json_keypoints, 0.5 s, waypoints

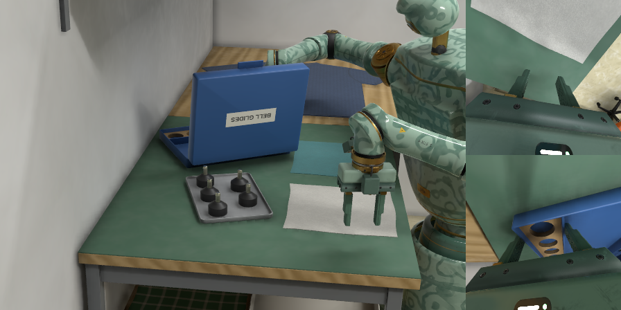R 527 -414 24, 45 -1 -89, -1 100 -1, 78. L 557 329 64, 0 -1 -100, -96 28 0, 53. Base. Camera 1297 1512 747, -33 -87 -37, -94 35 2
{"right": {"points": [473.1, -413.8, 131.0, 527.9, -463.6, 24.5, 526.8, -365.2, 23.4]}, "left": {"points": [556.9, 330.1, 183.7, 522.1, 339.5, 63.5, 592.2, 318.9, 63.8]}, "base": [0.0, 0.0, 0.000]}

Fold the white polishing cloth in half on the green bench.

{"right": {"points": [458.0, -361.3, 130.5, 495.7, -420.7, 23.9, 522.5, -337.4, 22.8]}, "left": {"points": [557.1, 330.2, 183.5, 522.3, 339.6, 63.3, 592.4, 319.0, 63.6]}, "base": [0.0, -0.1, -0.001]}
